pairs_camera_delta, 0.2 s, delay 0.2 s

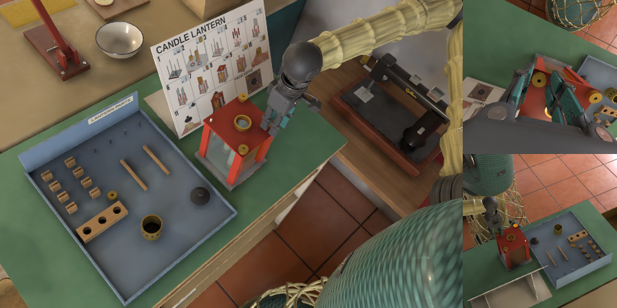R 116 -84 1067, -17 51 84, -66 57 -48, 33. Base. Camera 1056, 17 -51 -85

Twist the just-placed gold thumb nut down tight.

position x=+0 y=+0 z=+0 rotation rx=+5.8 ry=-16.9 rz=-28.1
